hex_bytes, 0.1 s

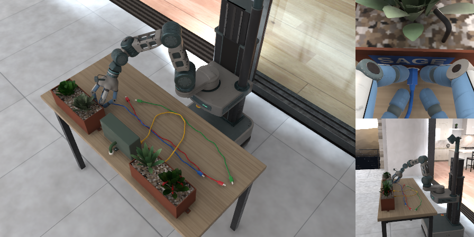R -404 1355 1180, -43 78 -46, -14 45 88, 28, tips 0 -24 158, 23 0 157, 0 23 158, -24 0 157. Camera 1415, -1 78 62, 100 1 0

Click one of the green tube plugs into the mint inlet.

8007F87A3800800800D38800800800800800800800800800800800800
